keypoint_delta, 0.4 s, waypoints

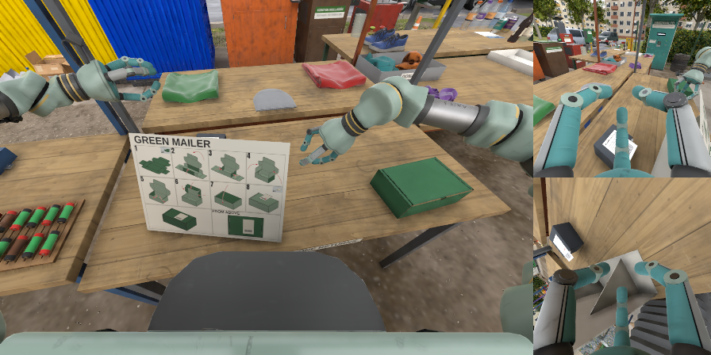R 124 403 418, -50 84 19, 31 38 -87, 42, tips 0 -29 146, 25 15 147, -25 14 147. L -308 219 539, 85 4 53, 46 -55 -69, 34, tips 0 25 146, 22 -12 147, -21 -12 147. Base. Head 0 50. Camera 1377, 0 77 64, 100 0 0

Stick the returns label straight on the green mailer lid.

R500500500498499505501502497t500500500i500500500m500500500 L500646491503498497499503504t500499500i500500500m499500500 B500500500 E500500
